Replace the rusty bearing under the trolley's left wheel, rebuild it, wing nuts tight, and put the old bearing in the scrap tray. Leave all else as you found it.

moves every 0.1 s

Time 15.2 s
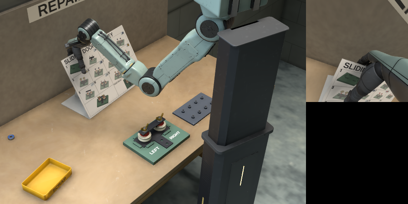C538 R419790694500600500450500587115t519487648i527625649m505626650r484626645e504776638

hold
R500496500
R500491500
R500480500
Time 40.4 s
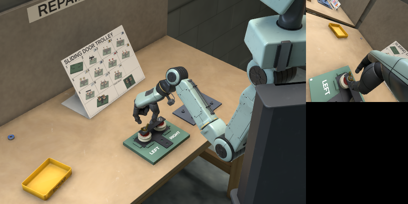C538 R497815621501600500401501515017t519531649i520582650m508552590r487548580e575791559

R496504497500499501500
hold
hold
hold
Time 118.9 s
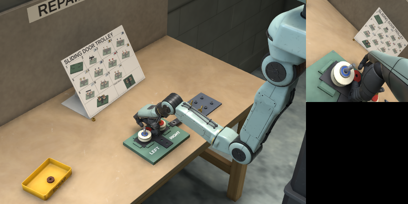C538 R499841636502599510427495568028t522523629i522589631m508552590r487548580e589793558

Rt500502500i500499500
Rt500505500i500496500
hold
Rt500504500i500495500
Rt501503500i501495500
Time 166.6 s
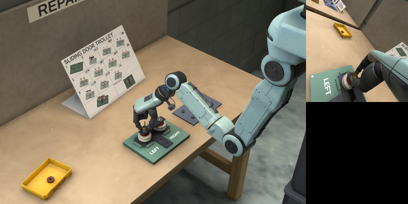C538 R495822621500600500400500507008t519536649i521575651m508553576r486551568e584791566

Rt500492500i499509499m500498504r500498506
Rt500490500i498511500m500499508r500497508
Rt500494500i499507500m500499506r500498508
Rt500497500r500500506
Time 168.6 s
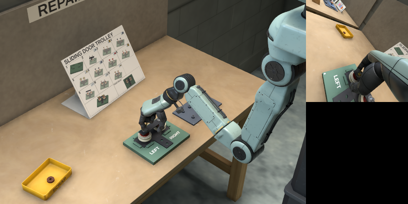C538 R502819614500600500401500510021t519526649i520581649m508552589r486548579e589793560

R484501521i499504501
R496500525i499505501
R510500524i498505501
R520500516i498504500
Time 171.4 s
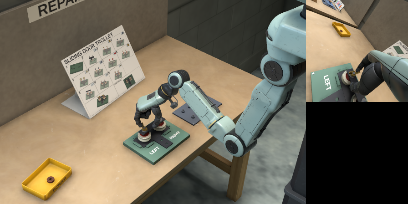C538 R499820624500600500400500510024t519526649i520587650m508552589r486548579e585791566

R526499502
R523500489i500498500
R515501479i500495500
R502501475i500494500
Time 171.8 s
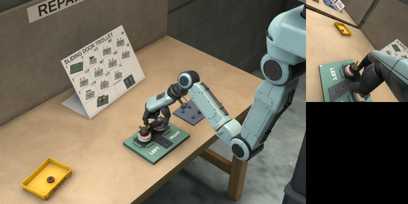C538 R508820622499600500401499510026t519526649i519592650m508552589r486548579e591793561

R489501476i500493499
R479501485i500494499
R474501498i500498499
R477501509i499501500
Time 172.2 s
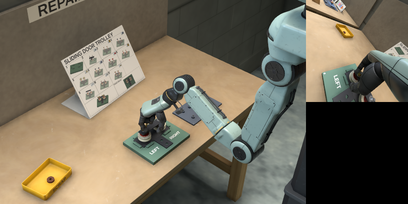C538 R501820615500600500401500510021t519526649i520581649m508552589r486548579e589793560

R486500517i499504501
R495500518i499505501
R501500515i499505501
R502500509i499504501
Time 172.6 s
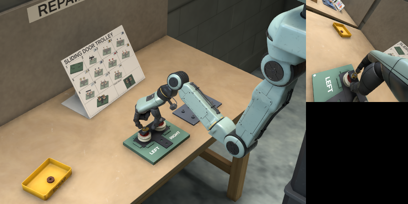C538 R498821620500600500400500510022t519526649i520584650m508552589r486548579e585792565

R498499502i499503500
R495500498
R493500496
R495500496i500499500
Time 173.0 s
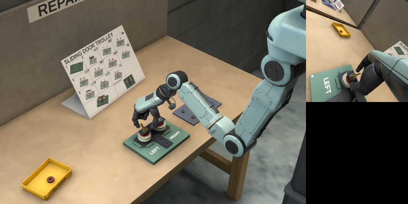C538 R496821621500600500401500510024t519526649i519588650m508552589r486548579e584791565

R498500498
hold
Ri500499500
hold
Rt500504500i500496500
Rt500505500i501493500
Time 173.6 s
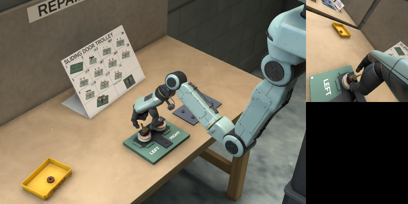C538 R496821621500600500401500510023t519527649i519586650m508552589r486548579e584791565

Rt500505500i501495500
Rt500504500i501494500
Rt500504500i500495500
Rt500504500
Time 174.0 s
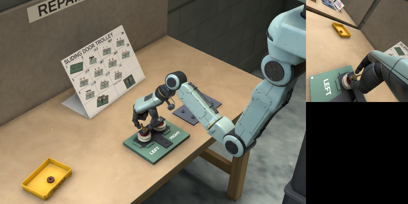C538 R496821621500600500401500510013t519533649i521578650m508552589r486548579e584791565

Ri500497499
Rt500507498i501493498m500500498r500500498
R500500500500505500500t500500499i500499500m499500500r500500501
R500501500500512500500t500503499i500497500r500501500
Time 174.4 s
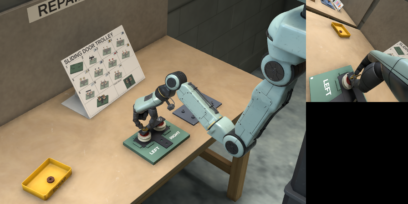C538 R496821621500600500401500513005t520538648i521573649m508552588r486548579e584791565

R500501500500517500500t500503500i500497500m500500498r500501498
R500500500500519500500i501495499m500500496r500500496
R500500500500519500500t500498501i500503500m500500501r500499501
R500500500500519500500t500497501
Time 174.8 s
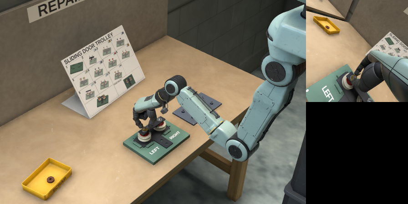C538 R495821621500600500408500540005t519539648i521573650m508552586r486548577e586792561

R500500500501519500500t501497501i499504501r500500503
R500500500501519500500t501497501i499503501
R500500500500519500500
R500500500500519500500t502499500i499501500
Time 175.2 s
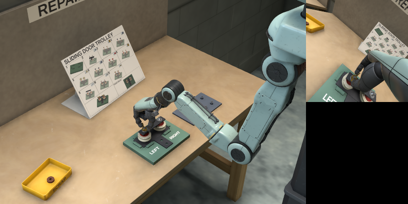C538 R495821621500600500424500565010t518535649i521577650m508552589r486548580e587793558

R500500500500519499500
R500500499500519499500t502501500
R499500499501519500500i499500500
R499500499501519500500t503502500
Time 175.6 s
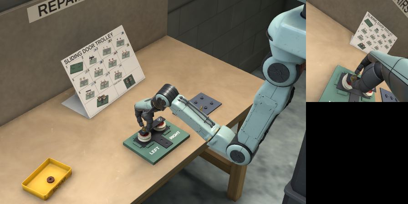C538 R495821620500600500442500582011t517534649i521577650m508552589r486548580e585793557

R499500500500519500500t505502500
R499500500500520500500i499499500
R499500500500520499500t507503499
R499500500500519499500t508504499i499499499
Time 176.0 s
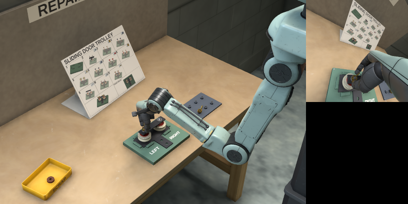C538 R495821620500600500472500596011t515534649i521577651m508552589r486548580e581792557

R499500500500520500500t509504499i499498499
R498500500500520500500t510505499
R498500500500515499500t510504500
R499500500500508499500t510507500i500495499m500500499r500500499
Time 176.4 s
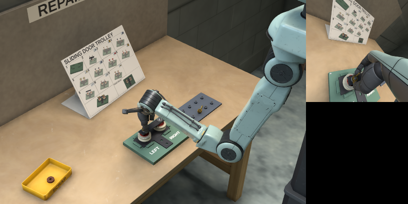C538 R495821621500600500497500600012t510534648i521577650m508552589r486548580e575790558

Rt510511499i500491498m500500496r500500496
Ri501491497
Ri500492498m500500496r500500496
R500500500500499500500t511509499i500493498m500500498r500500499
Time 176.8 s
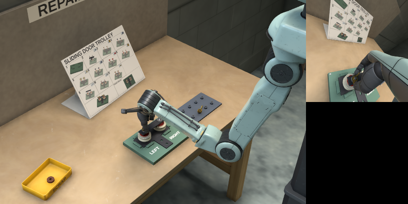C538 R495821621500600500498500600010t509534648i522575650m508552585r486548576e575790558

R501500500500493500500t511504500i499499499m500500501r500500501
R501499500500488500500t510498501i499504500m500500503r500500504
R501499500500485500500t509496500i498506500r500500504
R502499500500483500500t509496500i498506500m500500503
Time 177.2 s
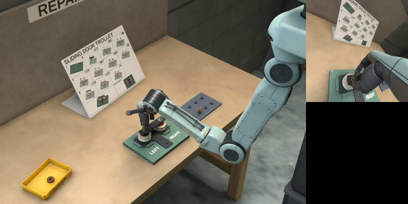C538 R495821620500600500481500598013t514533648i521578650m508552587r486548579e579791557

R501499500500482500500t508496500i498506500
R501497500500482500500m500500502
R501492500500483500500t504499500i500501500
R504487503500485500500t501500500i500499500
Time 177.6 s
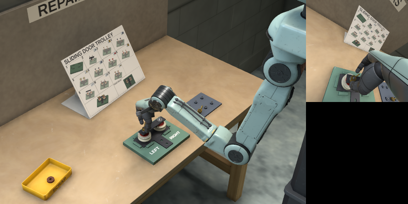C538 R495819621500600500455500589019t522529648i520583650m508552590r486548579e583792557

R510485507500487500500t498501500
R521488516499489500500
R534495526499491500500
R542500533500492500500t499501500
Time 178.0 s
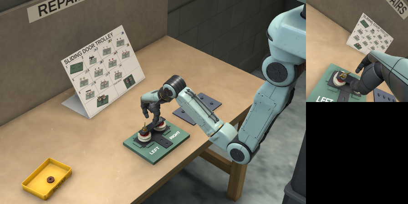C538 R502814626500600500441500581018t521530648i520583650m508552590r486548579e588793558

R544503535500493500500
R544505534500493500500
R543507534500493500500
R543509534500493500500
